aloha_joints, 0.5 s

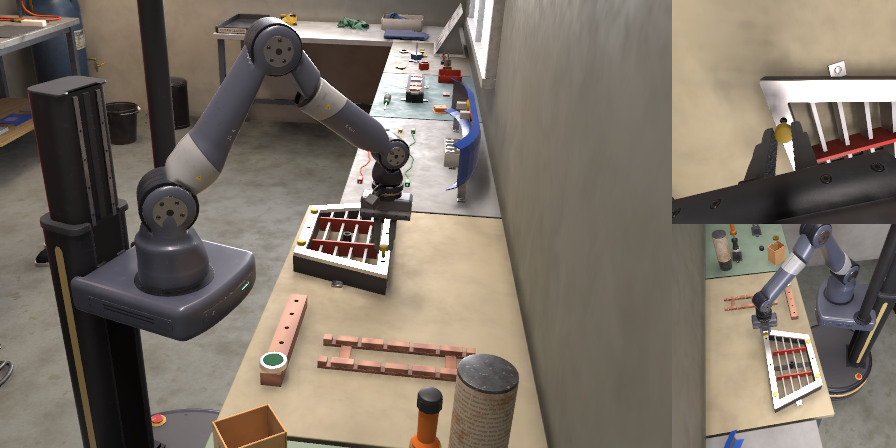R joints -42 42 86 0 53 -63, 408 314 881, -1 0 -100, -97 -26 1, 20. Torso joints 486. Camera 864 -978 1579, -37 82 -43, 91 42 2
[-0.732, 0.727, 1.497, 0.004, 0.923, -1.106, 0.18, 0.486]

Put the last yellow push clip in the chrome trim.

[-0.731, 0.741, 1.501, 0.004, 0.903, -1.106, 0.00, 0.486]
